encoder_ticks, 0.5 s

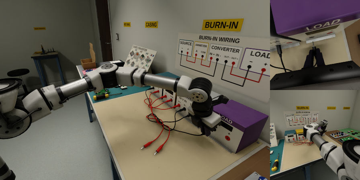R joints -1 99 93 74 99 78 -59, 815 -384 53, 35 -11 -93, -27 -96 1, 11. Torso joints 578. Base. Camera 307 -539 466, 58 69 -43, 76 -65 -2
2033,3172,3108,2893,3171,2931,1373,11,578,0,0,2048

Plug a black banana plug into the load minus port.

2070,3163,3110,2799,3167,2923,1430,1,578,0,0,2048
